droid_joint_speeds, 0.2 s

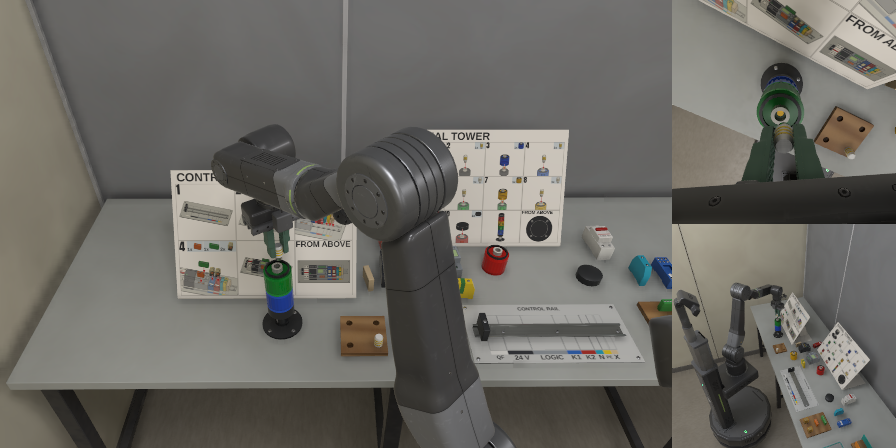R joints -16 30 75 0 76 11, 564 78 230, 0 0 -100, 9 -100 0, 17. Torso joints 375. Base. Camera -155 313 918, 69 -35 -64, -45 -89 0

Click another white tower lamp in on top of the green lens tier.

[-0.03, 0.07, 0.04, -0.01, -0.11, -0.07, 0.90, 0.000, 0.000, 0.000, 0.00]
